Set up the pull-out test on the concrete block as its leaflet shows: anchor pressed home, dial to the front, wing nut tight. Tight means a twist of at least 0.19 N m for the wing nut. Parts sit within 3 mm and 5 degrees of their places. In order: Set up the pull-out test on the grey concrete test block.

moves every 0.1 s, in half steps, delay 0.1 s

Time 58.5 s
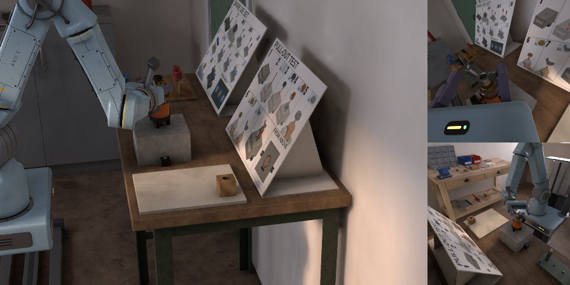C525 R464663681548503588588501452071e402589629

R504470501482498503500
R501484504473500507500
R498496506466500509500
R496502507464498511500
R496504505464498509500
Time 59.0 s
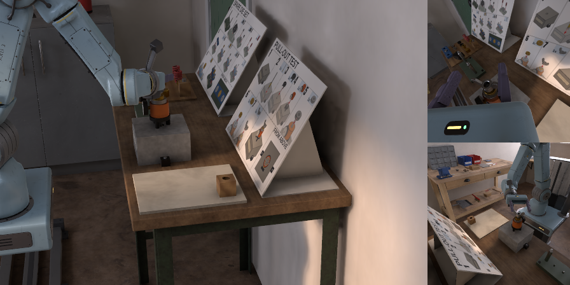C525 R465657682546522586588497453071e389583633

R497504503464498509500
R497502503464496511500
R496502505464496511500
R496504505464496511500
R497502503466496511500
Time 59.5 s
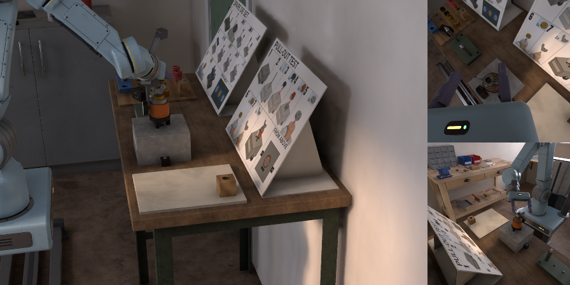C525 R464658683540554574590490458071e379581636

R495502503466496511500
R495504503465494513500
R495502503463494513500
R498502501465494513500
R496502501465494513500
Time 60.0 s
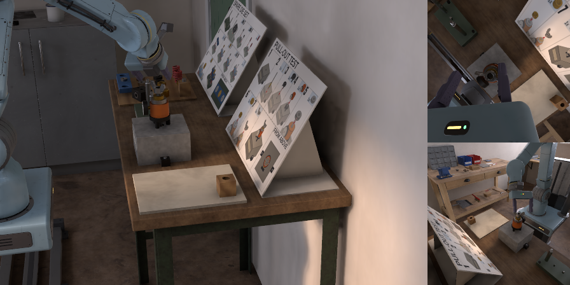C525 R463658684529579554594488467071e378580638

R496502499465494513500
R496500499465494513500
R496498499465494513500
R496500501467492514500
R496498501467492516500
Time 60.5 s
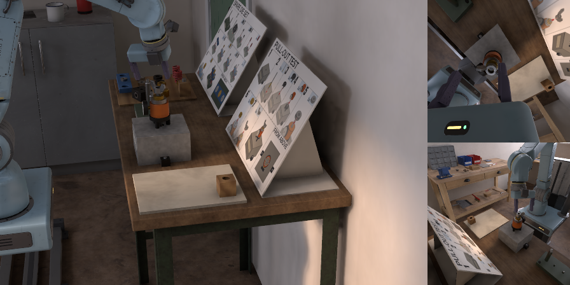C525 R462658684515595527597492477071e383582642

R496498501467492516500
R496504499472494513500
R496516499481496509500
R500526500488496505500
R500524500495498503500
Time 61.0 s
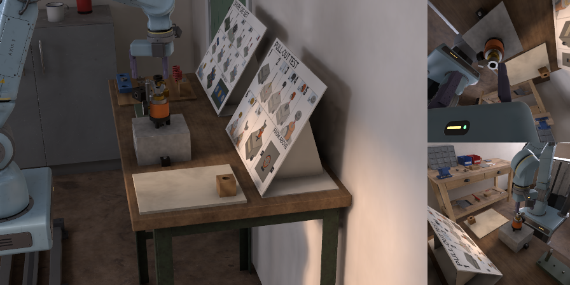C525 R461660685501600502599499484071e390585648

R500520500
R500512500
hold
hold
hold
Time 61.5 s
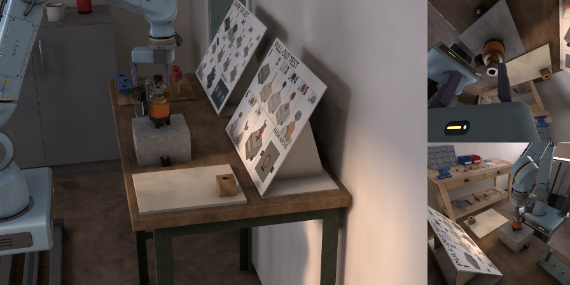C525 R461664685500600500599500485071e392585649

R499498475
R494498453
R476498458
R455500475
R448500502
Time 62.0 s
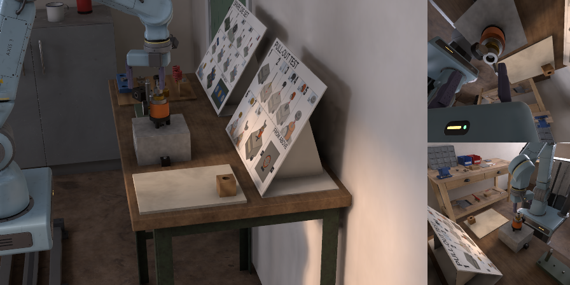C525 R457663677500600500599500485071e388584646

R453500527
R477500547
R502500554
R529502545
R547502525
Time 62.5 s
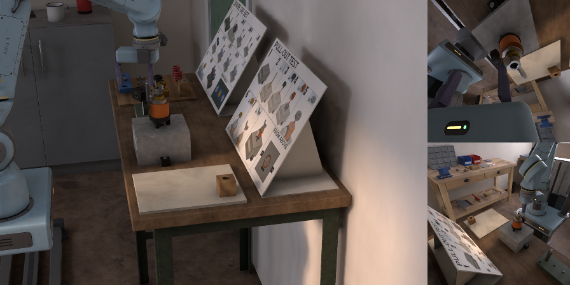C525 R451663686500600500599500485071e384583647

R553502496
R546500469
R522500450
R496500445
R468500458
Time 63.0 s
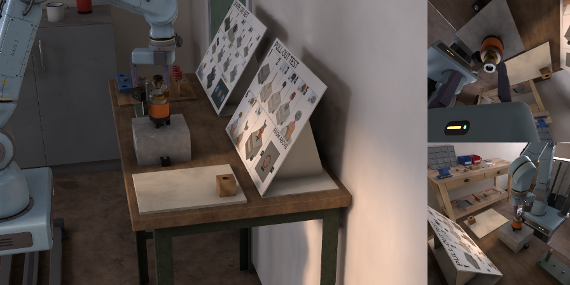C525 R461664681500600500599500485071e392585648

R450502478
R446500508
R456500533
R482500551
R508502554
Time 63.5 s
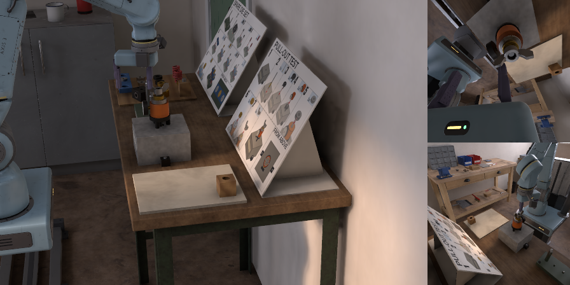C525 R450664681500600500599500485071e383582645

R534502541
R549500520
R553500490
R543500464
R516500448
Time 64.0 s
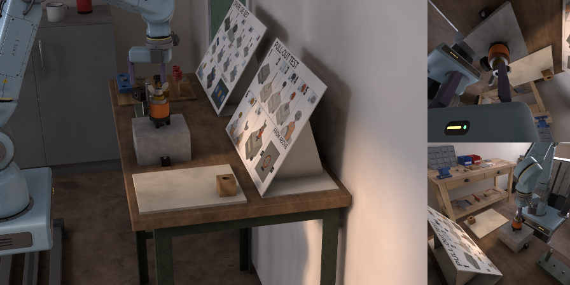C525 R460664686500600500599500485071e391585650

R490500447
R463500461
R449502482
R449502513
R461500537
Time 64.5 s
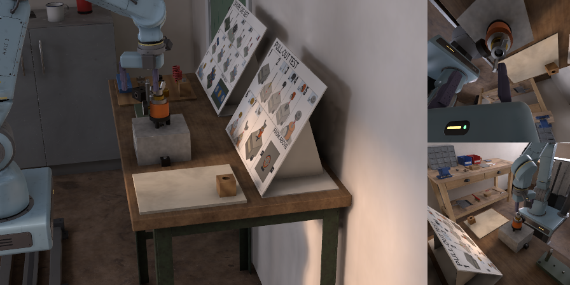C525 R453664677500600500599500485071e385583645

R486500552
R512500553
R539502538
R553502512
R550500483
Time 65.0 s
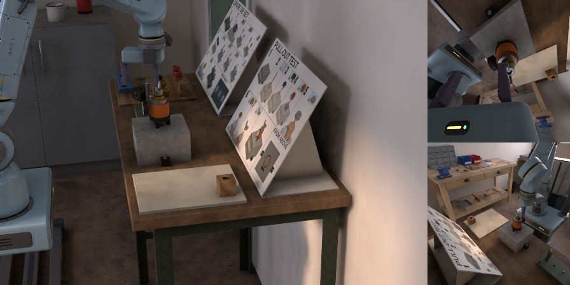C525 R455665688500600500599500485071e388584649

R538500461
R510500447
R483500448
R460500466
R449502490
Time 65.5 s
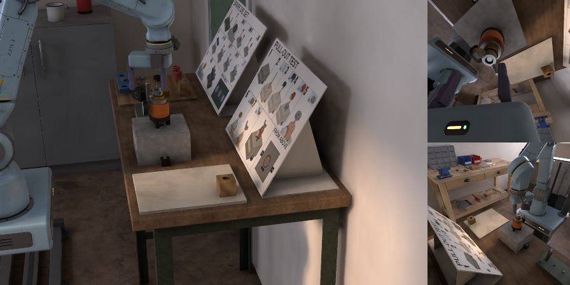C525 R458665677500600500599500485071e390584647

R452502518
R464500540
R491500554
R517500550
R542502534
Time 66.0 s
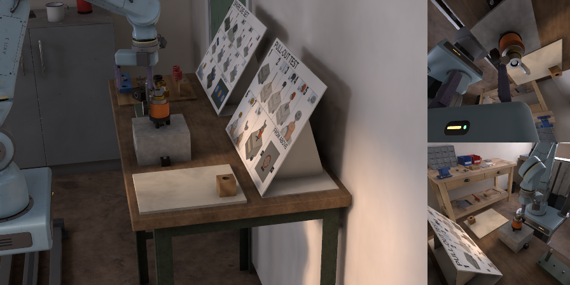C525 R451665685500600500599500485071e384583647

R554500509
R550500478e533510494
R536500460
R520500466
hold
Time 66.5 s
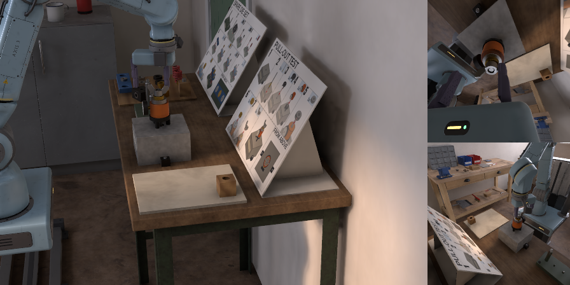C525 R462665683500600500599500485071e393586648

hold
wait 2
R498500491
R495500488
R494500486
R494500484
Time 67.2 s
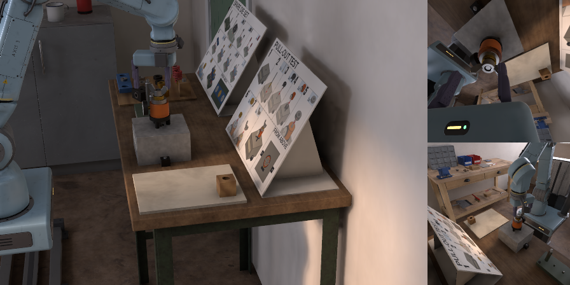C525 R462665682500600500599500486071e393585648

R493502481
R491502479
R500500500500500500500
hold
hold
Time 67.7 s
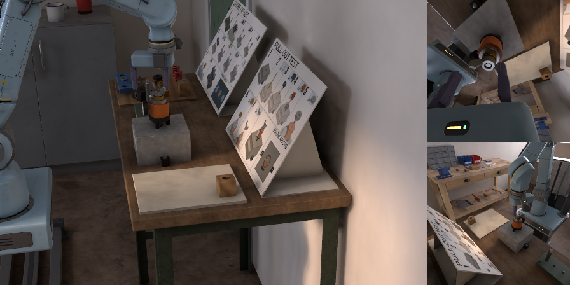C525 R461665681501600501599499486071e392585647

hold
hold
hold
R499484502
R499468502502500501500
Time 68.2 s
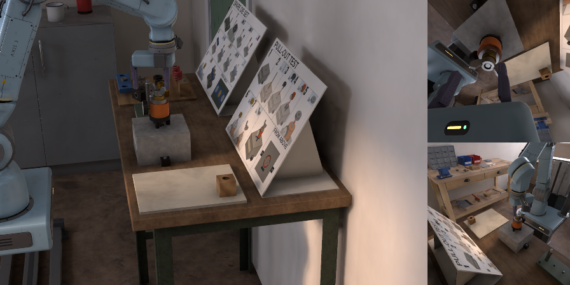C525 R461665681500600501599500486071e392585647

R498460499509500498500
R496462493518500497500
R492472485528500497500
R490486483534500497500
R493494481536500496500
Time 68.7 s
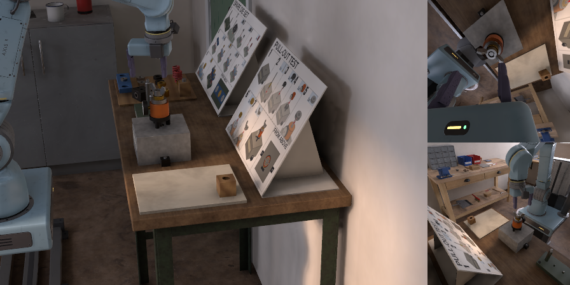C525 R460656679503599517599500485071e386583643

R491494481539500494500
R491492481538500496500
R491492481536498496500
R490492483538498496500
R491492481538500496500
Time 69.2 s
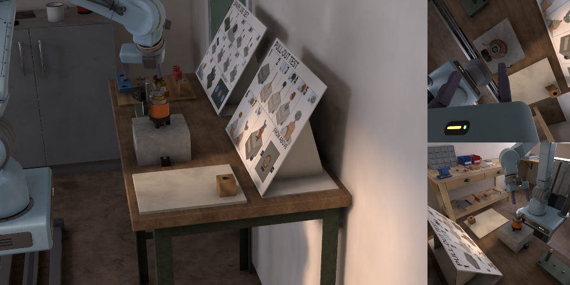C525 R458654674507586550599500486071e378580637

R491492479538500496500
R491490481536500496500
R492490483533500494500
R494494486524500496500
R496498491513500499500
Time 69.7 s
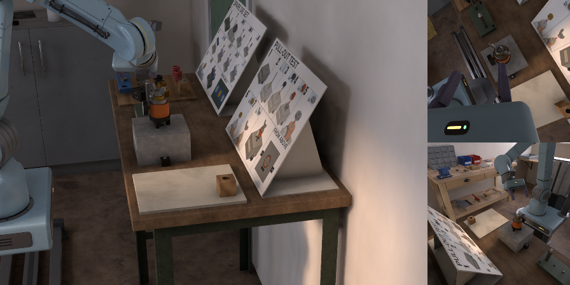C525 R455651669512564576599500485071e377580633

R498498499
hold
hold
hold
hold
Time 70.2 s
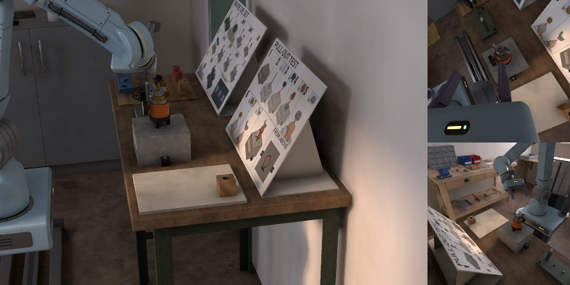C525 R455651668511562578599500485071e377580633

hold
hold
hold
hold
hold
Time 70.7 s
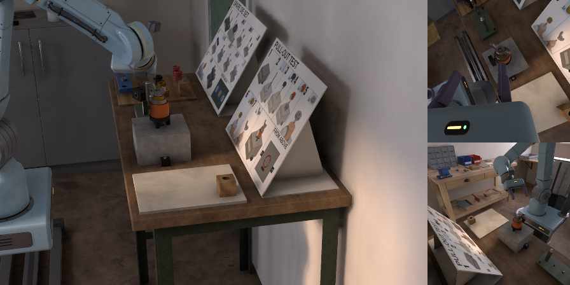C525 R455651668511562578599500485071e377580633

done
